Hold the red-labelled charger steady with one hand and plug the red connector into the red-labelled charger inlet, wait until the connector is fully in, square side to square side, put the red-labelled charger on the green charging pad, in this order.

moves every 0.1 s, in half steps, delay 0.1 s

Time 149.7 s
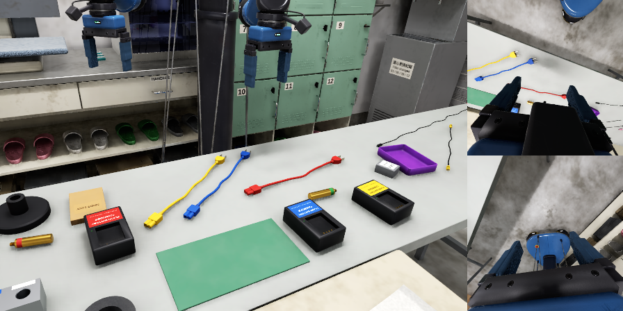C528 R422561481501600497404501528094e419520560 L526561458499600496581503559094e520527536

hold
B501500501
B503499503
B505497506
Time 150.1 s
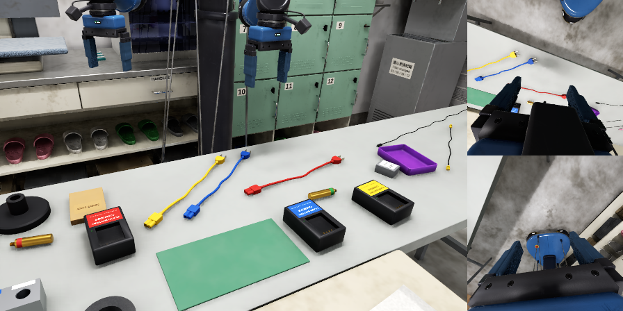C528 R423561481501600497404501528094e419520560 L526561458499600496581503559094e520527536

B508496509
B511495512
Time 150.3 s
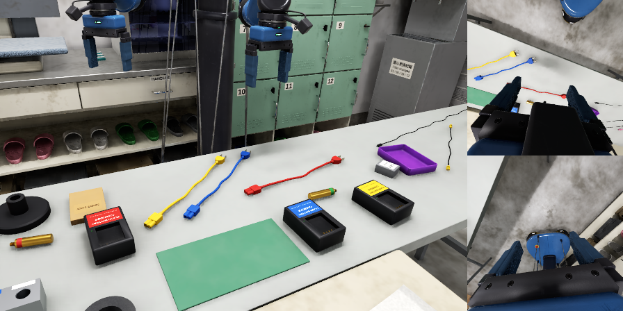C528 R423560479501600497404501528094e418520559 L527561458499600496580503560094e520527536

B513494515
B516493519
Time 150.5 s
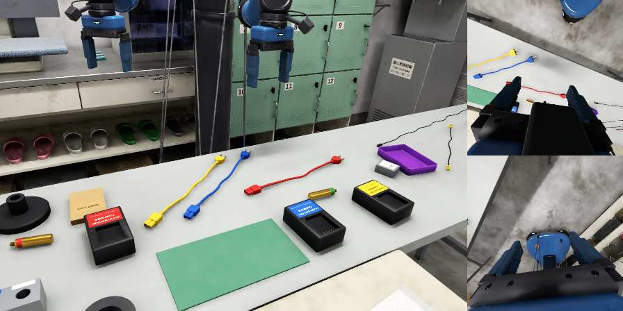C528 R423560477501600497403501526094e417520556 L527560457500600496579503561094e519527535

B518492522
B520491524
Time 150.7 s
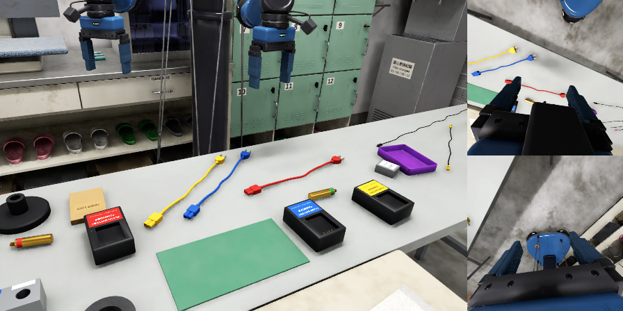C528 R424560473501600497403501523094e416520552 L528561456500600496577503563094e518527533

B523490526
B526489529
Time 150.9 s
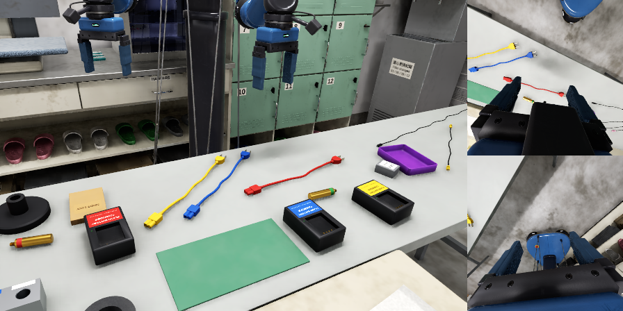C528 R425560468501600497402501519094e414520546 L530561455500600496575503566094e517527532

B527488531
B528487533
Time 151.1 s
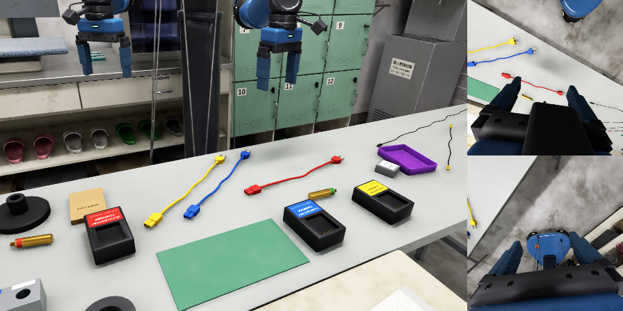C528 R427560463501600497401501516094e413520539 L532560454500600496573503569094e516527529

B530486535
B532486537
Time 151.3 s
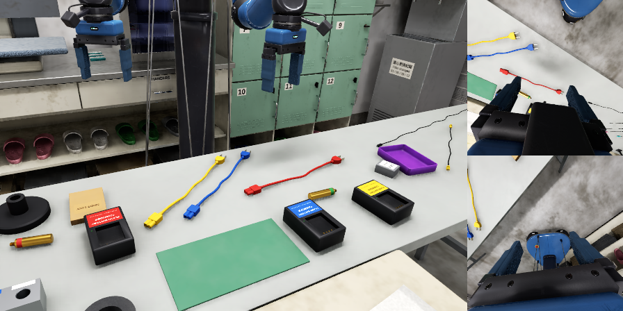C528 R429561454501600498401501510094e411520531 L535561451500600496568503573094e515527527

B534486539
B535485540
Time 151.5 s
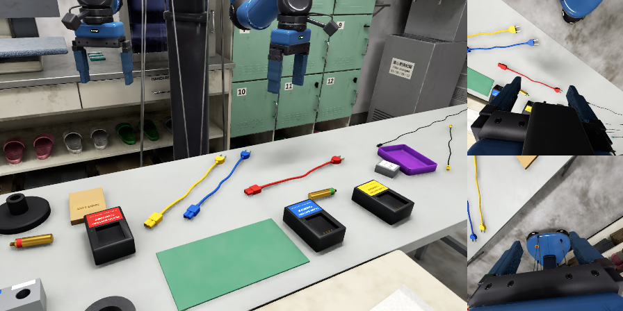C528 R431560448501600498400501506094e410520522 L537561450500600496565503576094e513527524

B536484541
B537484543
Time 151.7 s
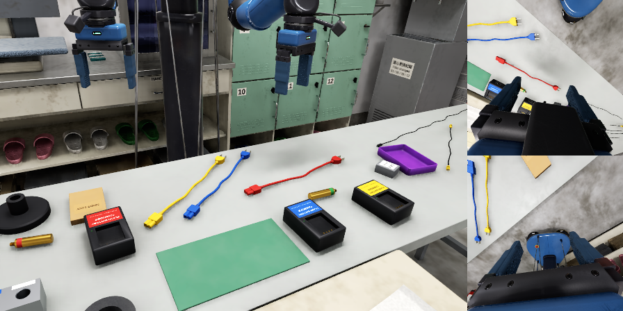C528 R435560440501600498400501500094e409520513 L541560449501600496560503580094e512527520

B538484543
B538484544
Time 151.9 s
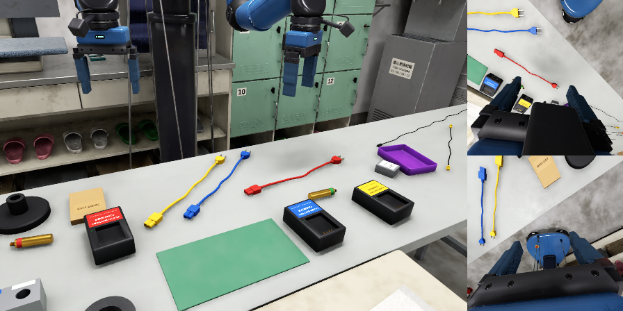C528 R441561429502600498400501492094e408520502 L545561446501600496554503584094e511527517

B538484544
B538484544
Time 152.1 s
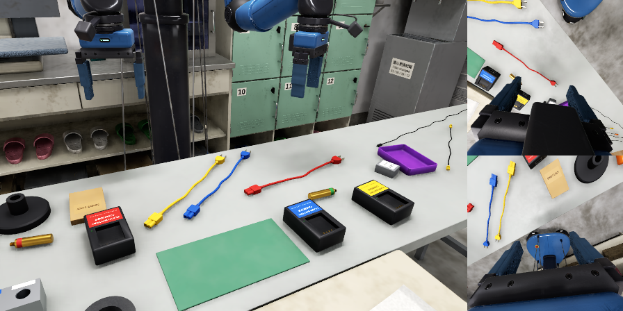C528 R446560421502600498401501485094e409520491 L549560445501600496548503588094e510527513

B539483544
L500500500 B538484544
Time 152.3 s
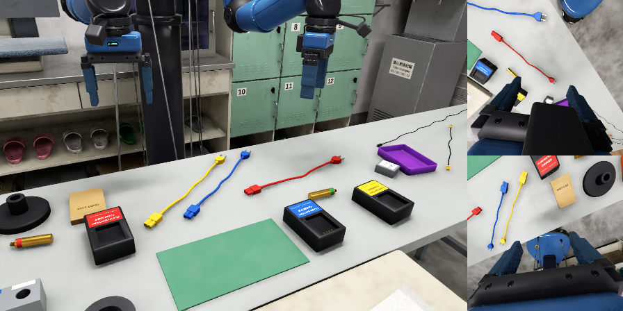C528 R450561415502600498402501480094e410520481 L552561444501600497543503590094e510527509

B538484544
B537484543
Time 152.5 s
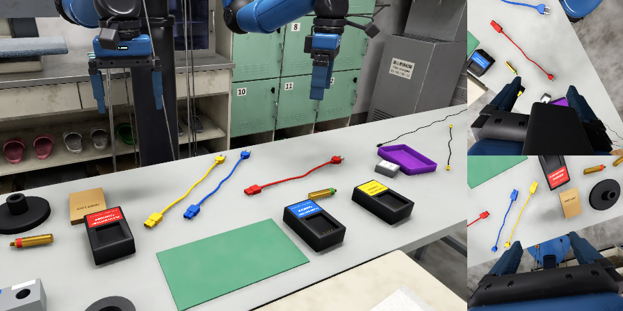C528 R458561405502600498404501472094e412520470 L557561443502600497535503593094e510527505

B536484541
B534485540
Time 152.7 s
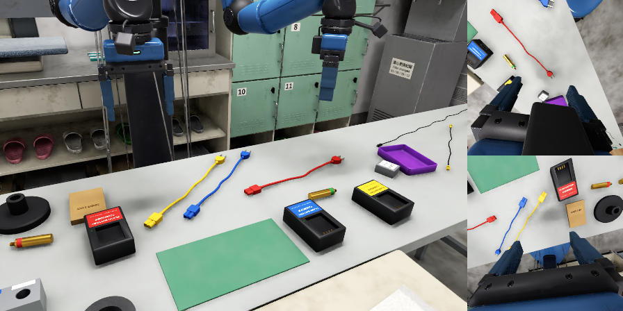C528 R463561400502600498406501467094e415520459 L560561442502600497531503595094e510527501

B534486539
B533486538
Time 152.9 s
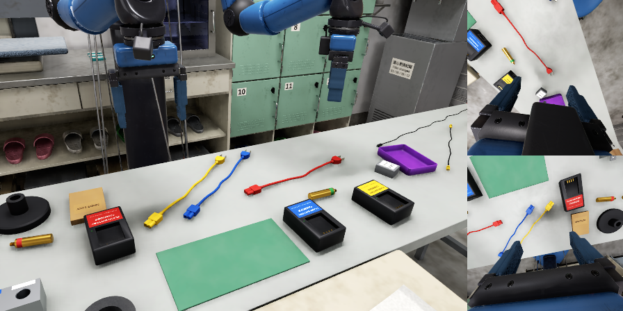C528 R472561392502600499409501459094e418520450 L565561442502600497523503597094e510527498

B531486535
B529487533
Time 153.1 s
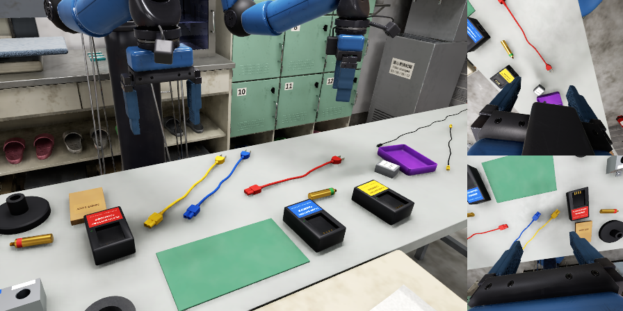C528 R477561388502600499411501455094e421520441 L568561442502600497519503598094e510527494

B527488531
B525489530
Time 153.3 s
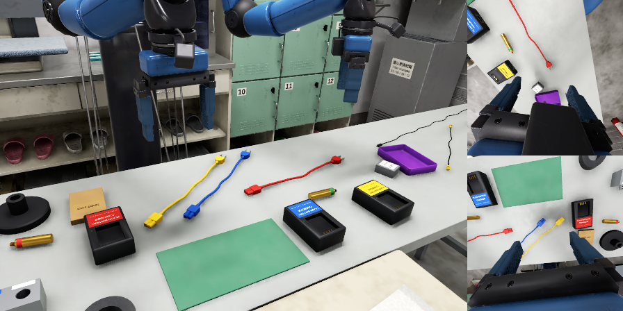C528 R485561382502600499414501450094e425520434 L572561442502600497512503599094e511527491

B523490527
B521491524
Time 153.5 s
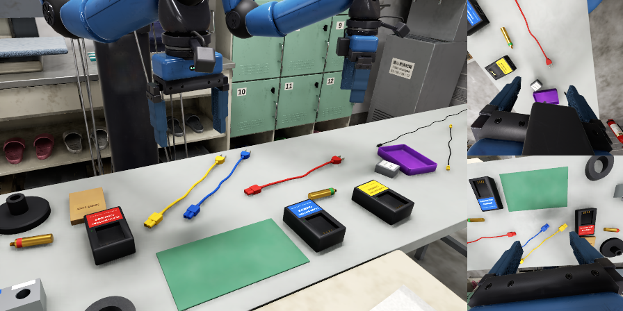C528 R491561378502600499416501446094e428520427 L575561442502600497508502600094e511527489

B519492522
B516493519
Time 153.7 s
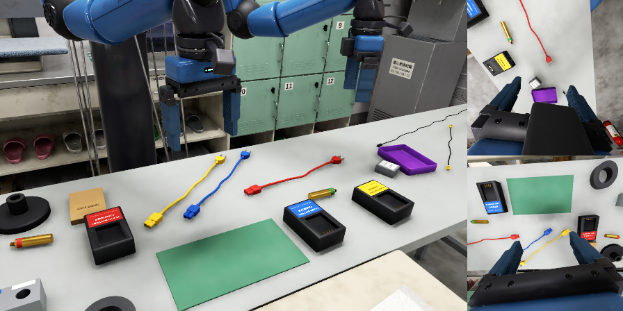C528 R495561375502600499418501442094e431520422 L577561443502600497504503600094e512527486

B513493516
B511494513
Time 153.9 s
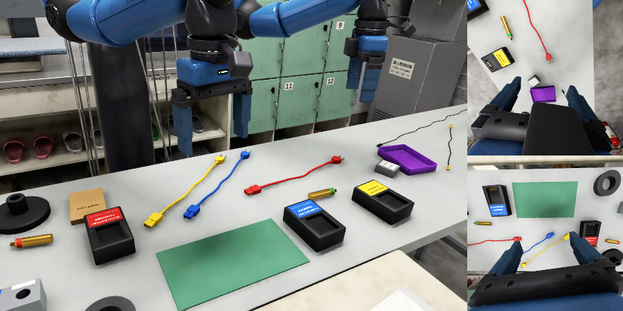C528 R500561373502600499420501440094e434520418 L579561443503600497501502600094e513527485

B509496510
B506498507
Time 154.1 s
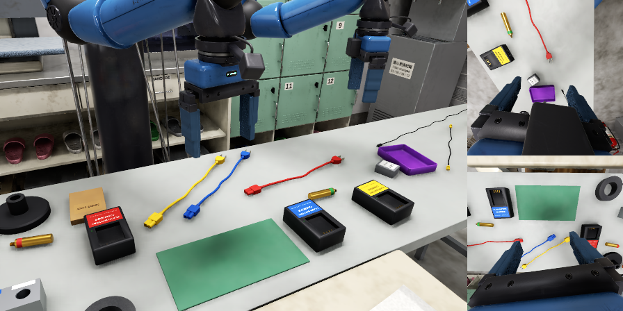C528 R502561372502600499421501438094e435520415 L580561443503600498499502600094e513527484

hold
hold
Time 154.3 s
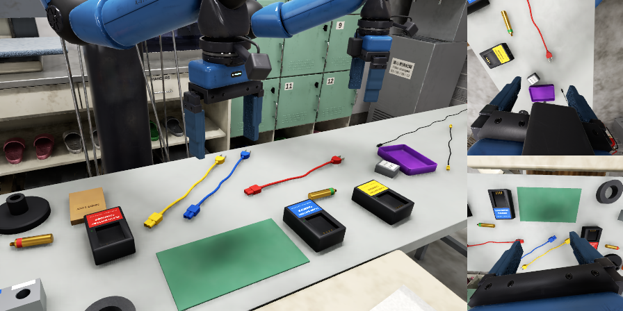C528 R504561371503600499422501437094e436520414 L581561444503600498497502600094e513527483

hold
hold
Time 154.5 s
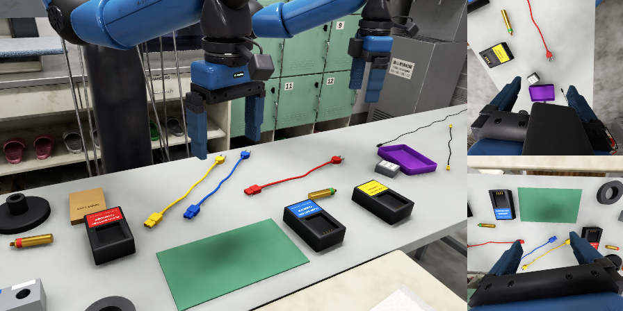C528 R504561371502600499422501437094e436520414 L581561444503600498497502600094e513527483

hold
hold
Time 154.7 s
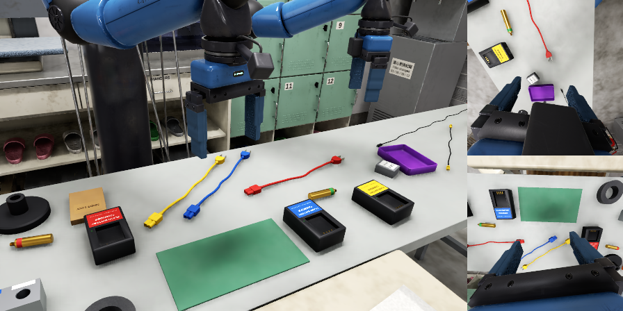C528 R504561372502600499422501437094e437520414 L581561444503600497497503600094e513527483

hold
hold
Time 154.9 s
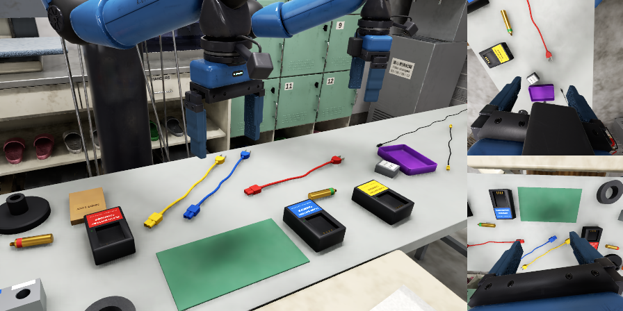C528 R504561371503600499422501437094e436520414 L581561444503600497497503600094e513527483

hold
R492502499498500499486 L489504494499496502460
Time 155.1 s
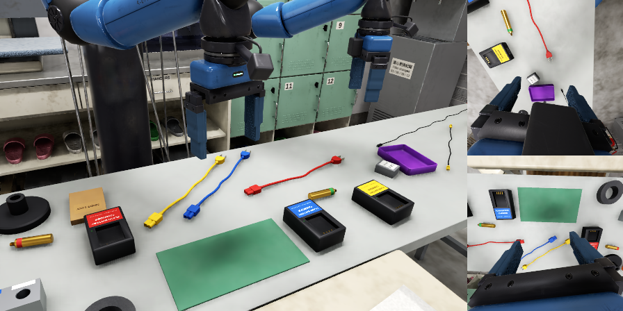C528 R504561371502600499422501437094e436520414 L581561444503600498497503600094e513527483

R483508494495502496500 L477510486496492505460
R468518490491504495500 L455520475494488511460
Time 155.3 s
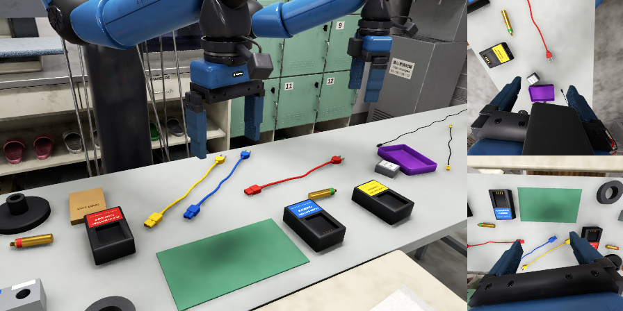C528 R504561371503600499422501437094e436520414 L581561444503600497497503600094e513527483

R454528487487506494500 L436530463491482516500
R437536480484508491500 L417542450489474522460
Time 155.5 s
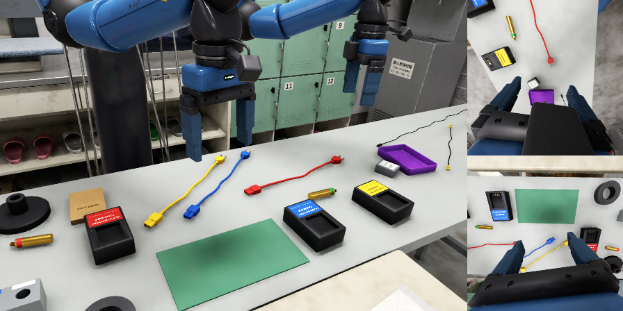C528 R501562370504600496421501438085e432522416 L578562442500600496493504600094e511527484

R424542475481510488500 L403548442489468528462
R416548475477510486500 L396550437490468530500
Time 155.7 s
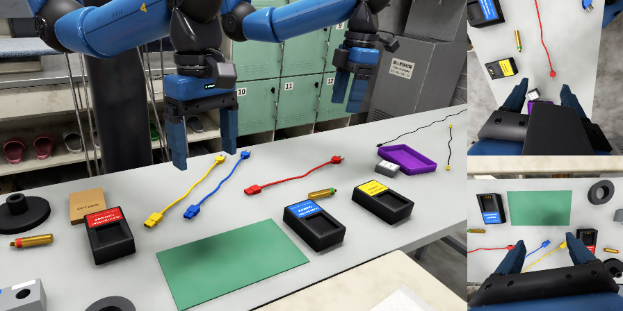C528 R496566369507599491420500440080e425526419 L570566437493599492484507599067e508528484

R412550474476512484500 L396550437490468530500
R414550474478510484500 L398552438492468531500
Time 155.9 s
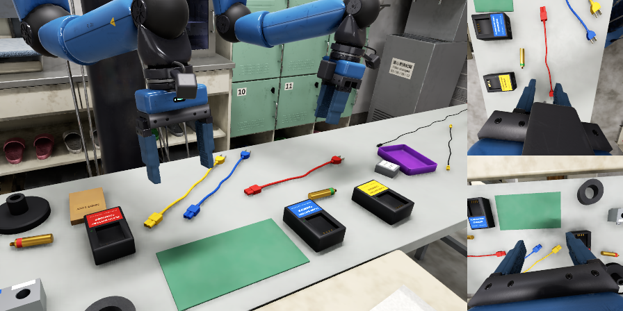C528 R484572365512597481417499444080e415529425 L555574429481597486468508595036e504529485

R419550476481508488500 L398552438492470531500
R429550479486506491500 L409552443494476525500
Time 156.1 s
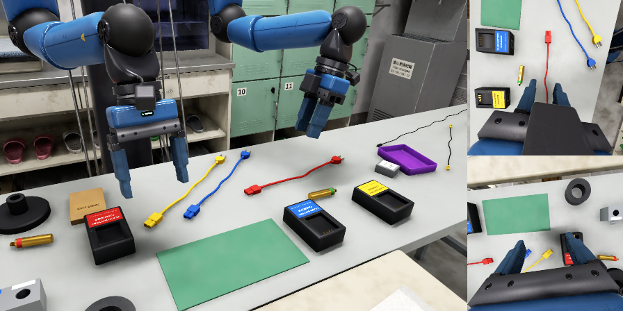C528 R477576363516595474415500447080e405531432 L547578424474595482459506591036e501530487

R442546484491504495500 L423552452496482520500
R456540488 L441548462498490512500
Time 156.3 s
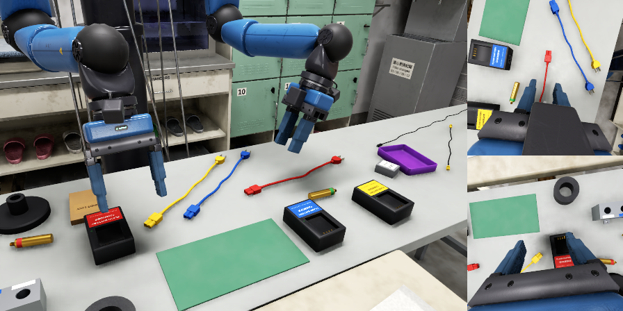C528 R468582361519593467414500449080e399531437 L536584417466591477449503586036e498530487

R467534491 L458544474
R478524495 L474530483
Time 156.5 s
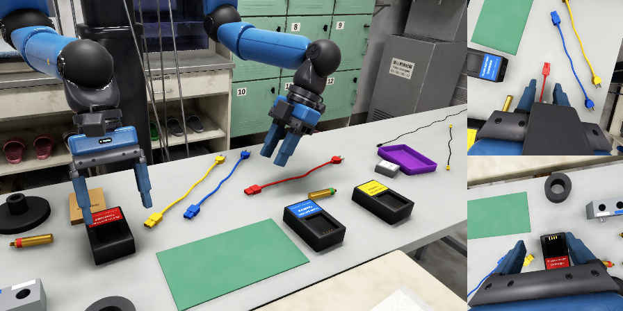C528 R462587359520591465413500450080e397531440 L528589412462589474444500583036e497530487

R486514498 L485518489
L493508496
